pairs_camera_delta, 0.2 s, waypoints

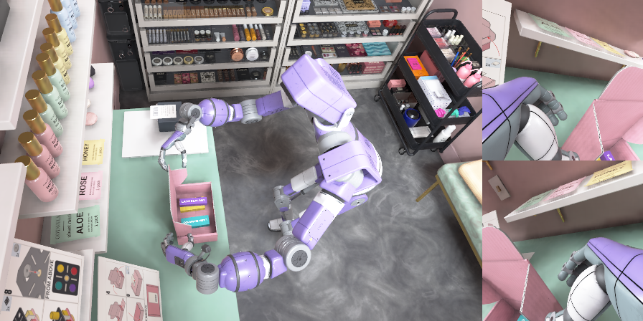R -254 23 1381, 21 97 8, -96 22 -15, 48, tips 15 15 124, 21 78 125, 3 78 125, -12 79 122. L -211 263 1231, -3 -39 92, 100 -2 3, 47, tips 15 -16 124, 21 -78 125, 4 -79 125, -13 -79 121. Base. Camera 2180, 8 -53 -84

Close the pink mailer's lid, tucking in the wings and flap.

R: position x=-3 y=+7 z=-5 rotation rx=+0.1 ry=-0.1 rz=+0.2 grip=+1 thumb thumb_x=+0 thumb_y=-1 thumb_z=+0 ring ring_x=+0 ring_y=+0 ring_z=+0 | L: position x=-5 y=-6 z=+3 rotation rx=-0.1 ry=-0.2 rz=+0.0 thumb thumb_x=+0 thumb_y=+0 thumb_z=+0 ring ring_x=+0 ring_y=+0 ring_z=+0 | base forward=+0 left=+0 turn_left=+0.0
